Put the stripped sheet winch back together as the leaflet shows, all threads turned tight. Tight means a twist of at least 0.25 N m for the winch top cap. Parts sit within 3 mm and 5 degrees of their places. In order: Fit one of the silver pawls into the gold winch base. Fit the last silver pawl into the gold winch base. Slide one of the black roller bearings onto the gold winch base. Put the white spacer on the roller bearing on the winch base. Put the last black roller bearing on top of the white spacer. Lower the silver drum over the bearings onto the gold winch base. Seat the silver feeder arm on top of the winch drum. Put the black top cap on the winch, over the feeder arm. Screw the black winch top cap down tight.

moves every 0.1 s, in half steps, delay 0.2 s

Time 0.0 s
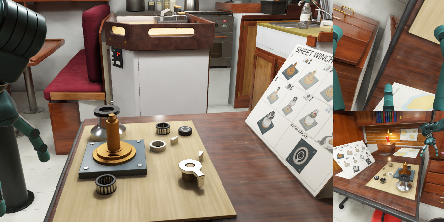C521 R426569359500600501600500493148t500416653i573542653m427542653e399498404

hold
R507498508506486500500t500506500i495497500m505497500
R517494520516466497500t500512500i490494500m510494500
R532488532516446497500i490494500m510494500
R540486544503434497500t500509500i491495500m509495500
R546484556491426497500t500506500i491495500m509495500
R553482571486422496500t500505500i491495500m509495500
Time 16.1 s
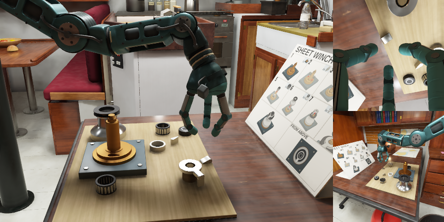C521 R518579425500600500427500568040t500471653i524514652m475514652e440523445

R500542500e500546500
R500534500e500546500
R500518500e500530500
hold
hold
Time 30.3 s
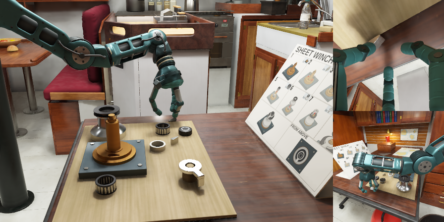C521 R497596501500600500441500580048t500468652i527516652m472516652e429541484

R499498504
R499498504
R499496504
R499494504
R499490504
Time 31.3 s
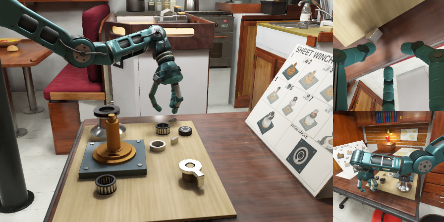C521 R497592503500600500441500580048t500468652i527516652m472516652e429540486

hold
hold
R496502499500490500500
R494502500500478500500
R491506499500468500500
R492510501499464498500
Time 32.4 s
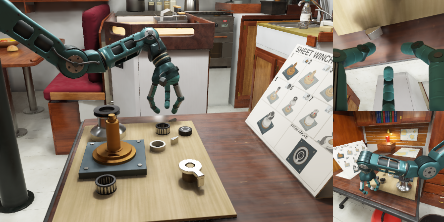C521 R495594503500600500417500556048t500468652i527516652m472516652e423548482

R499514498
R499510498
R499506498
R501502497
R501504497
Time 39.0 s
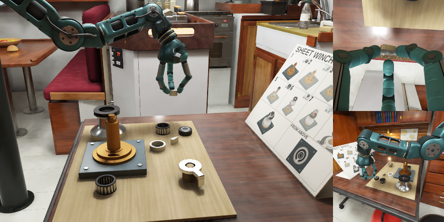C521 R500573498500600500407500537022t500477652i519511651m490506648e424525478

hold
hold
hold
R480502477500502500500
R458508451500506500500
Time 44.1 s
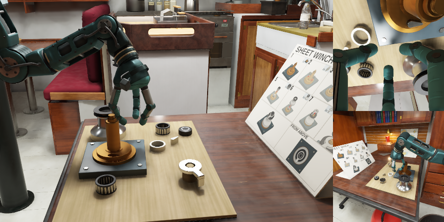C521 R475580448500600499418500557041t500471652i525514652m475514652e395543454

R595532513499510498500
R577528510499508498500
R557520506499506498500
R530512502501504497500
hold
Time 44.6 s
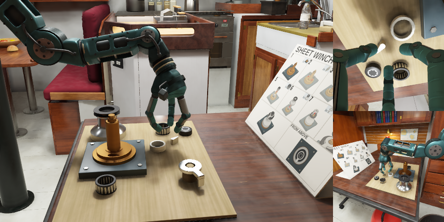C521 R498588451499600500424499564042t500471652i525515652m475514652e418532457

hold
hold
Rt500503502i497499501m503499501
hold
Rt500503501
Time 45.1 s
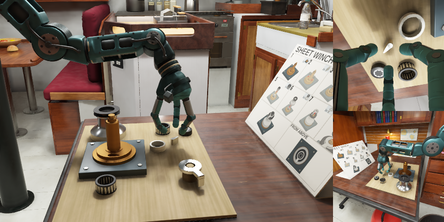C521 R500589452500600500424500565041t500471652i525515652m475514652e421529457

Rt500506499i497498500m503498500
Rt500507499m504498500
hold
Rm504498499
hold
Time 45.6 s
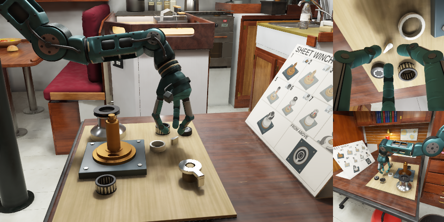C521 R500589451500600500424500565030t500479653i521512653m479512653e421529457

hold
R502504499498502501500
R502508499
R503514501500502500500
R500520500
R500520500
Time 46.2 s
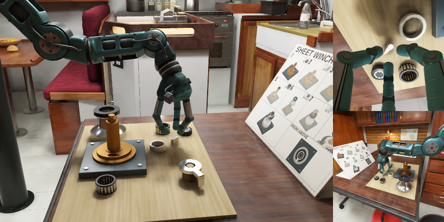C521 R501590451500600499425500566026t500481653i521512653m482510652e422529457

R500518500
R502516499
R500516500
R500512500
R500508500
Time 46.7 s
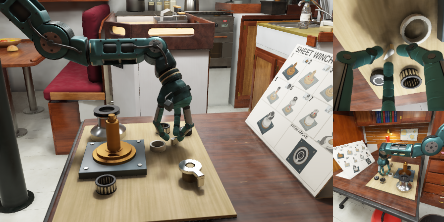C521 R501595451500600500425500566026t500481653i521512653m482510652e422528457

hold
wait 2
Rt500505500i496498499m503498500
hold
Rt500505500i497498500
Rt500504499m503498500
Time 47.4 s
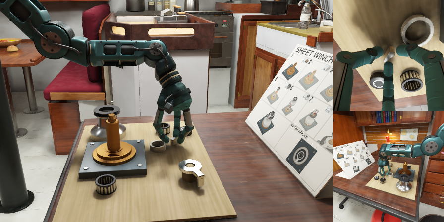C521 R501596451500600500425500566025t500482653i520512653m483510652e423528457

Rm503498500
Rt500502500m503498500
Rm503498500
Rm503498500
Rm503498500
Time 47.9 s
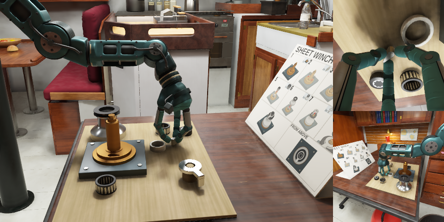C521 R501596451500600500425500566016t500487652i518510653m487508653e423528457

Rm503498500
Rt500502499m503498500
Rt500502498m504498499
Rm505497498
Ri499499499m506496497
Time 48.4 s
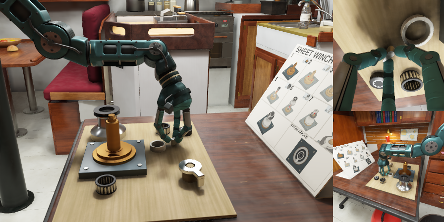C521 R501596451500600500425500566014t500487653i518510653m489506654e423528457

hold
hold
hold
hold
R500490500e500490500
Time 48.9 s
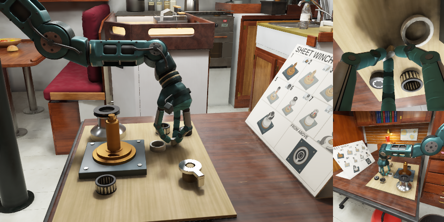C521 R501596451500600500425500566013t500487652i518510652m491505653e423528457

R500474500e500474500
R500460500e500460500
R500456500e500454500
R500462500e500458500
R500476500e500474500
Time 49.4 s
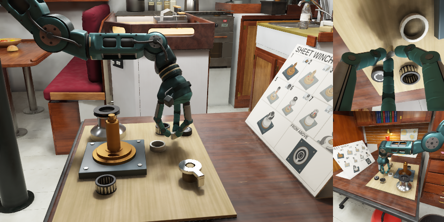C521 R501591451500600500425500566013t500487652i518510652m491505653e422524457

hold
R500500500
hold
hold
R497498497500502500500
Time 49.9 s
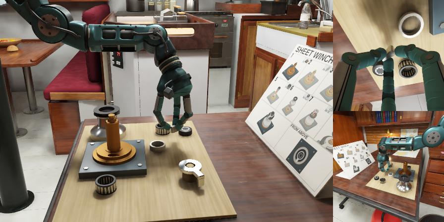C521 R501587451500600500425500566013t500487652i518510652m491505653e423518457

R487492479500508500500
R473484456500516500500
R459478436500526500500
R449476424500530500500
R444476420500532500500
R442476420500532500500
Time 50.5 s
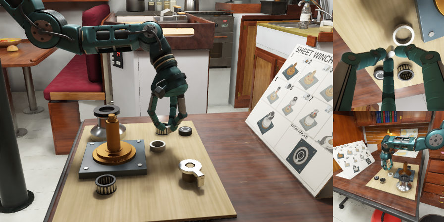C521 R496584444500600500433500574013t500487652i518510652m491505653e418522454

R440478421500534500500
R437482424498534501500
R432490428499532503500
R427498438501530502500
R424518468500528500500
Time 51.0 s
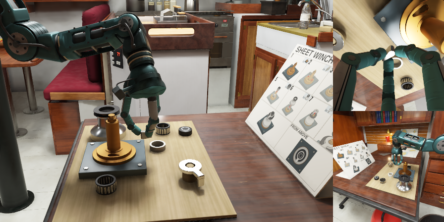C521 R480578423501600500457500590013t500487652i518510652m491505653e407528448

R430536500498524501500
R451540525
R475532532
R493520523
hold
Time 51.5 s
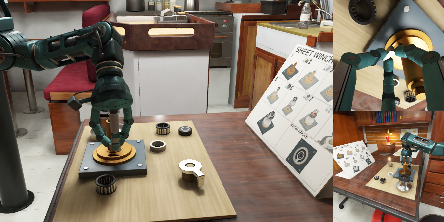C521 R463583417500600500478500598013t500487652i518510652m491505653e395533447

hold
hold
R497502499502502499500
R497506499
R497510499
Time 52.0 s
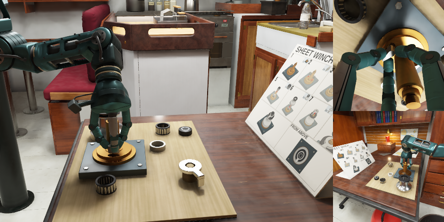C521 R462586420500600499478501597013t500487652i518510652m491505653e393533448

R500510500
R500508500
R500506500
R500508500
R500508500
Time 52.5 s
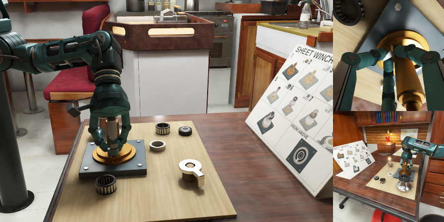C521 R462588420500600500479500598013t500487652i518510652m491505653e393534448

R500506500
hold
hold
hold
R500498500t500501500i499500500m500500499
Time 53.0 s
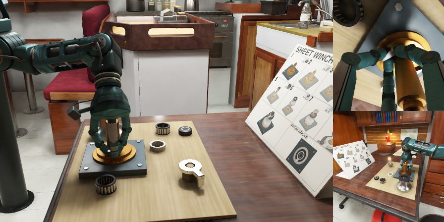C521 R462589420500600500479500598013t500487652i518510652m491505653e393534448

Rt500501500m501500500
R500498500t500499500i501501500m499500500
R499498498t500498500i502501500m499501500
R499496498t500497500i503502500m498501500
R499492498t500497500i503502500m497502500
R500470500t500491500i507504500m490506500
R503444495t500487500i511506500m485509499
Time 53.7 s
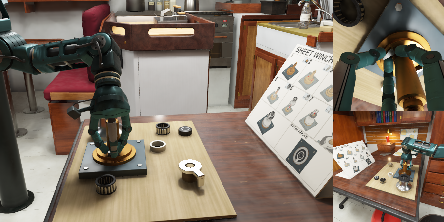C521 R462589420500600500479500598017t500485653i519511653m489506653e393534448

R509426472500502500500t500483500i514508500m482510499
R518424452501506502500t500483500i515508500m483510500
R536426456501510502500i509505500m489506500
R553434482500512500500i504502500
R561460530500514500500i499499500
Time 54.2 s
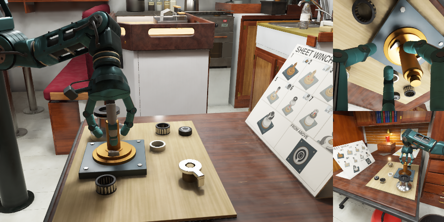C521 R464573413500600500481500598059t500464653i536521653m469518653e400531445

R556488574500516500500i497498500
R548510598498518501500
R543518602498522501500
R538526601500530500500
R536530600501538497500
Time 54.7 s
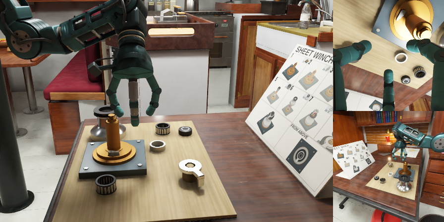C521 R477567424500600500493500600064t500460653i535520653m466520653e412525448

R534536601502550493500
R530538597503562489500
R523536587506576485500
R518532574507588483500
R515526556503594482500
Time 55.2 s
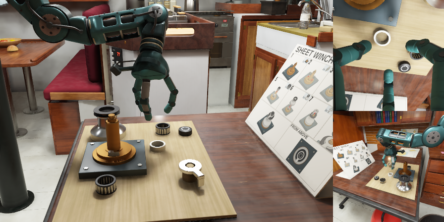C521 R486575450504600499532499595063t500460653i535520653m466520653e424516459

R512522542501594483500
R508518531507592483500
R506516523515592482500
R506514517523592486500
R504512513528592490500
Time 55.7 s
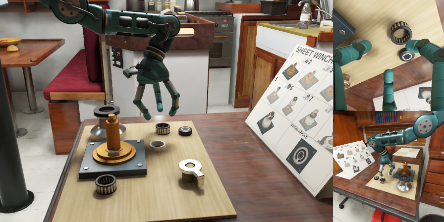C521 R490582465516598494589488543063t500460653i535520653m466520653e433507464

R503510509528592495500
R503510508525592498500
R503508509520590504500
R503508508518592509500
R503508508516592511500
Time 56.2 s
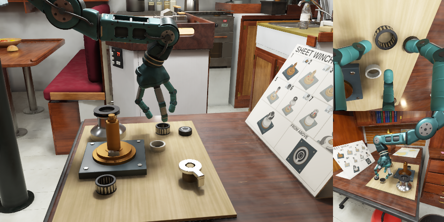C521 R491585469521598498590480461063t500460653i535520653m466520653e431510458

R502508506515592514500
R501508504513592513500
R503506501511594513500
R501506502508594512500
R501504502504590511500
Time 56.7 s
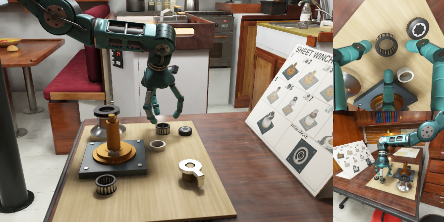C521 R492587470509600499533496406063t500460653i535520653m466520653e428513454

R499504503503574508500
R501502502501554504500
R500502500500530500500
hold
hold
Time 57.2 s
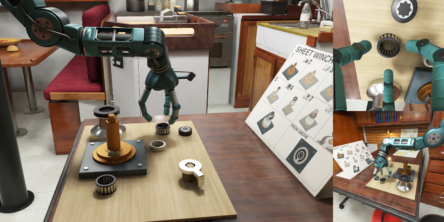C521 R492588471500600500464500407063t500460653i535520653m466520653e420520453

R500514500t500503500i497498500m503498500
R500528500500498500500t500505500i495497500m505497500
R500534500t500505500
R502530499t500505500i495497500m505497500
R502522499t500505500i495497500m505497500
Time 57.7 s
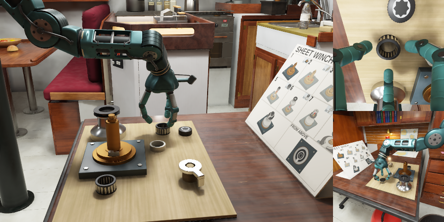C521 R492591471500600500459500409058t500463653i533519653m468519653e420520454

R500512500t500505500i495497500m505497500
R498506501t500505500i495497500m505497500
Rt500505500i495497500m505497500
Rt500503499i496498499m503498499
Rt500507497i490494496m509495496
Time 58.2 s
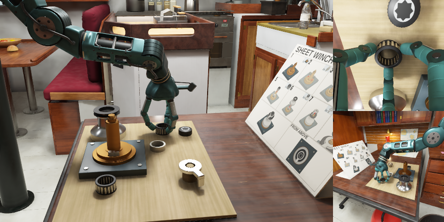C521 R492596471500600500460500408043t500470653i526515653m475515653e422519454

Rt500512495i484491492m515491492
Rt500514495i483490492m517490492
R500496500500502500500
R496474493500510500500
R488448483500520500500
R473432463500534500500
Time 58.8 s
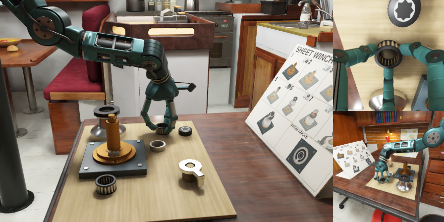C521 R492596471500600500459500409040t500471652i525514652m476514652e421519454

R461426446500544500500
R451428434500548500500
R449432430500548500500
R447438429501550502500
R446442427501550502500
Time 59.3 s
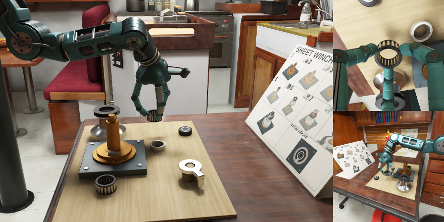C521 R485580461501600500434501425040t500471652i525514652m476514652e407528451

R445446424498550501500
R444450422498548501500
R442456420499548503500
R442464422499548503500
R454486437499540503500
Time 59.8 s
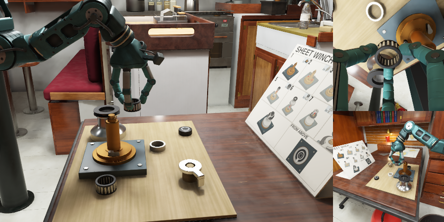C521 R471565442501600500409501460040t500471652i525514652m476514652e394533447

R470506455498528501500
R486512477500514500500
R496506493
R500502500499500503500
hold
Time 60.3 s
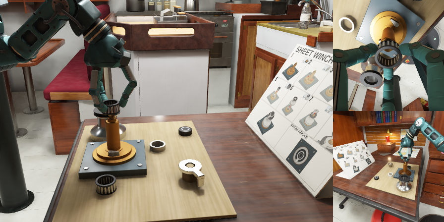C521 R460562428501600500401501489040t500471652i525514652m476514652e387535446

hold
R502510499
R504522501
R503526501
R501524502
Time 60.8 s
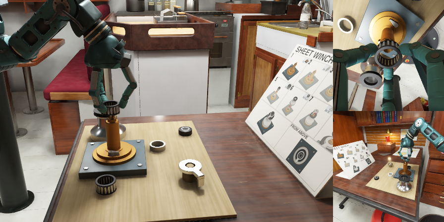C521 R461563428500600500401500489040t500471652i525514652m476514652e387535446

R500518500
R500518500
R500524500
R500538500
R502554499499500498500
